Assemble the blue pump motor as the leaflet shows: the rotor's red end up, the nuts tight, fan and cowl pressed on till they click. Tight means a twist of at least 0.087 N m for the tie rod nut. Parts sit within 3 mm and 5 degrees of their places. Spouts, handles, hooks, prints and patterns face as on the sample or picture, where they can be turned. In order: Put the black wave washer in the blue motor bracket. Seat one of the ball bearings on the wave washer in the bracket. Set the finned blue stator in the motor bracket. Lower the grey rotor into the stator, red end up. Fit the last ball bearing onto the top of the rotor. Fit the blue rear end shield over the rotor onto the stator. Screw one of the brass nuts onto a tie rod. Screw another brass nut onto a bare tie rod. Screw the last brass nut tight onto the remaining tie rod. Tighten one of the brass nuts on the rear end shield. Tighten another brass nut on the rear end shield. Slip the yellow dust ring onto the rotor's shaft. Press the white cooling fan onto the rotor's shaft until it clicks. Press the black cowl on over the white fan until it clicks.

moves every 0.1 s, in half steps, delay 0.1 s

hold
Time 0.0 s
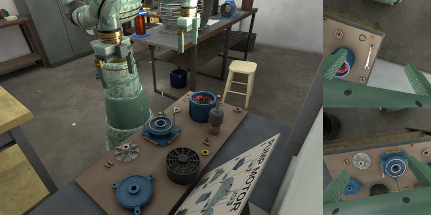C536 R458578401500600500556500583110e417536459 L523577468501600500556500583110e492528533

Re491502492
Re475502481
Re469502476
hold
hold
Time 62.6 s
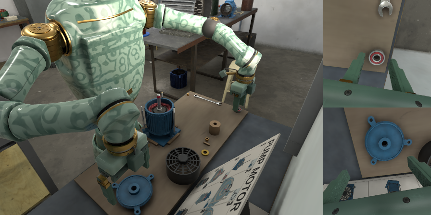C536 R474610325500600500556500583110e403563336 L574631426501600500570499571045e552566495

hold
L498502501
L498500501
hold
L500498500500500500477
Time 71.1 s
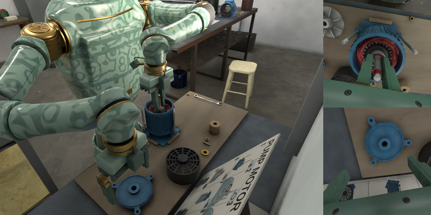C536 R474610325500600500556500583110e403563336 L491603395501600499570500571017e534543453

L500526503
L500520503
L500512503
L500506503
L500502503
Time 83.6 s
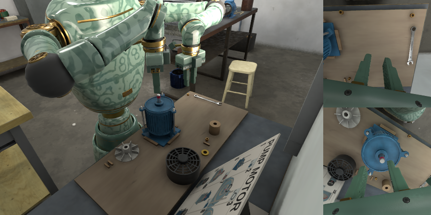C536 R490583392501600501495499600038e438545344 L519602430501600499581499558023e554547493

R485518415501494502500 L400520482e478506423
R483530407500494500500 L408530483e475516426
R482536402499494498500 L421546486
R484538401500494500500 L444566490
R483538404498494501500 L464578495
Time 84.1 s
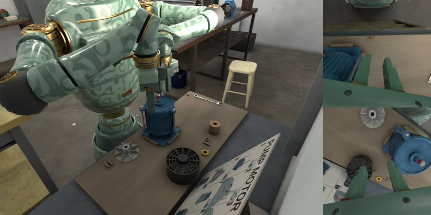C536 R486587369501600502490498599038e424553338 L494610426501600499581499558023e548550474

R483538407498494501500 L482574499
R483538407e463542498 L494562502
R483538407499496498500e470542501 L500544503
R484536411499494498500e477536503 L501526502
R485528423e485528504 L500510500
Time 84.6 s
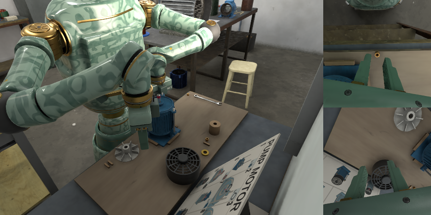C536 R482597344500600502485498599038e413563337 L489628425501600499581500558023e545564471

R489522440498496501500
R494516459
R499510476
R500504490499500498500
hold
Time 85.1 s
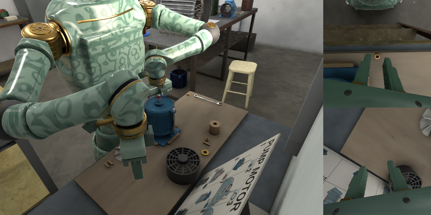C536 R479603329500600502482498598038e411568338 L489629425501600499581500558023e545565471

L500500500
hold
hold
hold
L498508501
L498518501500502500500
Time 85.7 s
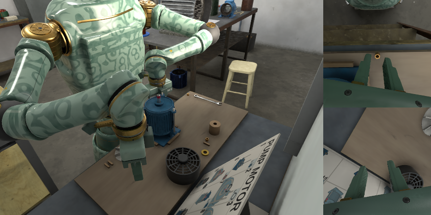C536 R479603328500600501482499598038e410568338 L489629425501600499581500558023e545565471

L501524502e496526505
L500522503e496524505
R498498501 L498512501e497514502
L498504501
hold
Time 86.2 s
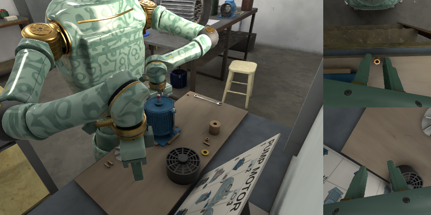C536 R479603328500600501482499598038e410568338 L489634425501600499582500558023e544570472

hold
L500498500500500500485
L500498500
hold
hold
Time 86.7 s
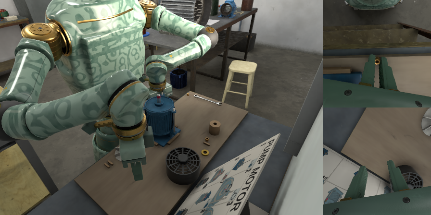C536 R479603328500600501482499598038e410568338 L489634425501600499582500557009e544570472

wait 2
L500490500
L500478500
L498458501
L498440501
L498420497500498500500
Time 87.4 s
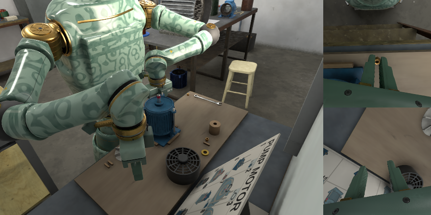C536 R479603328500600501482499598038e410568338 L489628425501600499582500557009e545566471

L497404492500496500500
L495398484500492500500e496418482
L489398473501486502500e486420475
L483408455503478500500e477424464
L476424440502470499500
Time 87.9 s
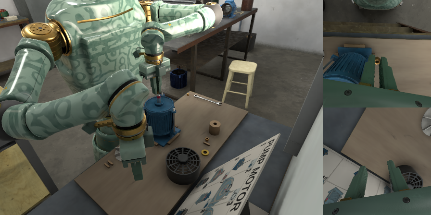C536 R479603329500600501482499598038e410568338 L488602420501600499577500564009e544546467

L473446430500466500500
L472466428498464501500
L473482427498462501500
L473490427500462500500e451490450
L474496431500464500500
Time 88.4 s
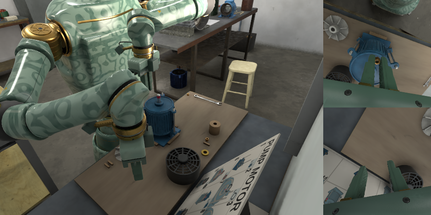C536 R479603329500600501482499598038e410568338 L480591402501600500552500585009e533532454

L478502439497470500500
L485508458497480500500
L493512478499488498500
hold
L499502498
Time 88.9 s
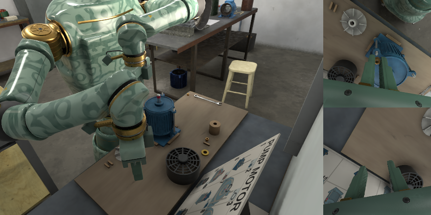C536 R479603328500600501482499598038e410568337 L476593390501600500533499594009e523531445

hold
hold
L500508500
L498516501498500501500
L498522501
L500522503
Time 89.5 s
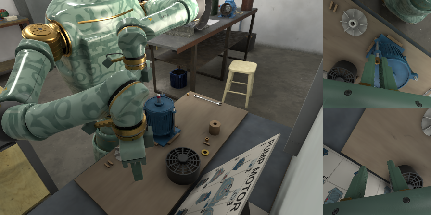C536 R479603328500600501482499598038e410568337 L476595390501600499533501594009e523533445

L500520503
L500514500
L500508500
hold
hold
L500502500500526500500
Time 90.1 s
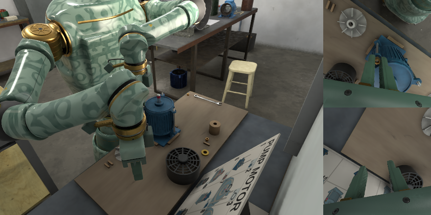C536 R479603329500600501482499598038e410568337 L476599390501600499533501594009e523536444

L500502500500554500500
L500502500500580500500e504536499
L498502501500600500500
L500502500500612500500e503550498
L500502500500614500500
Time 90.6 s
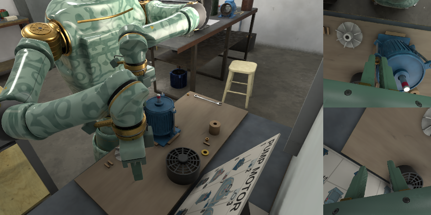C536 R479603328500600501482499598038e410568338 L476599390501600499577500563009e524542444

L500502500500614500500
L500502500500614500500e497550500
L500502500500614500500
L500502500500614500500e492548499
L500502500500614500500
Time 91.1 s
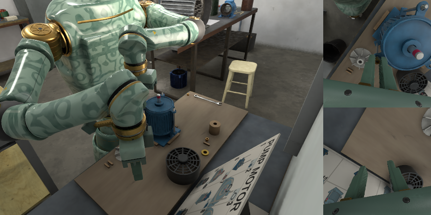C536 R479603328500600501482499598038e410568338 L476599390501600500594499465009e524554444

L500502500500614500500e487548500
L500502500500614500500
L500502500500612500500e490528500
L500502500498612501500e497512500
L500502500498614501500e501502502
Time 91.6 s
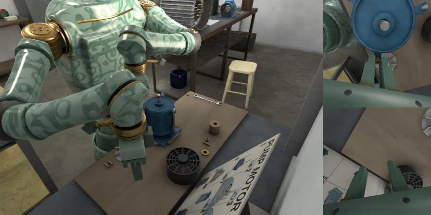C536 R479603328500600501482499598038e410568338 L476599390501600500518500402009e521564443

L500502500500614500500e500502500
L500502500499614498500e500500500
L500502500500612500500e500504500
L500502500500612500500e498504501
L500500500500612500500e498504501
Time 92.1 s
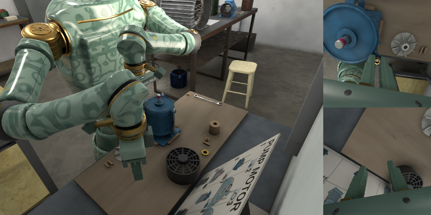C536 R479603329500600501482499598038e410568338 L476599390501600499424500435009e521564443

L500500500500614500500e500502500
L500500500500614500500e500500500
L500500500500612500500e500500500
L500500500500612500500e501500502
L500500500500610500500e500504500
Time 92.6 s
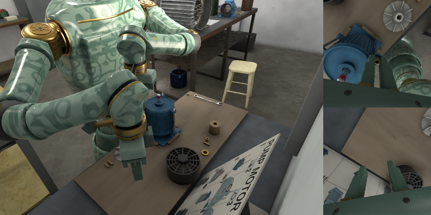C536 R479603328500600501482499598038e410568338 L476599390501600499405501533009e521564443

L500500500500590500500e501500502
L500500500500566500500
L500500500500538500500
hold
hold
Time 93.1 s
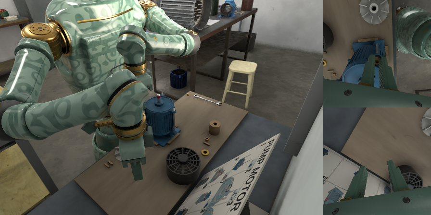C536 R479603328500600501482499598038e410568338 L476599390501600499451501587009e520565443

hold
L500500500500500500508
hold
hold
hold
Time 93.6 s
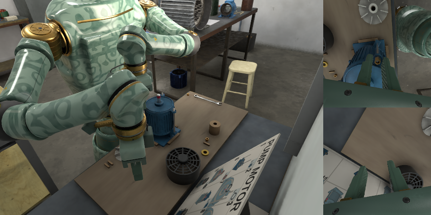C536 R479603328500600501482499598038e410568338 L476599390501600500451501587017e520565443

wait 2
L498500501500480500500
L498500501500444500500
L500498500500414500500
L501498502500396500500
L501498502497390500500
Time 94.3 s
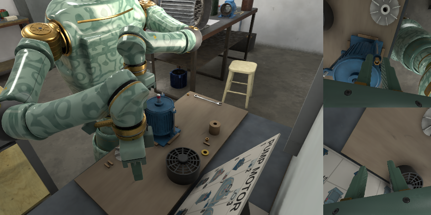C536 R479603328500600501482499598038e410568338 L476599390501600500418501557017e522561443

L500498500497390500500
L498498501500388500500
L498498501501388502500e503460500
L500498500500388500500
L500498500500388500500
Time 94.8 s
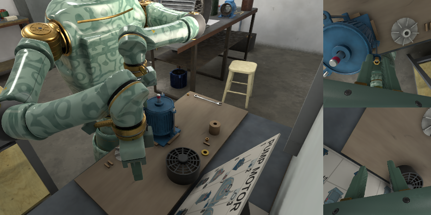C536 R479603328500600501482499598038e410568338 L476599390501600499409500458017e524549444

L501498502500388500500
L500498503500388500500
L498498501500388500500
L498498501500388500500
L500498500500388500500
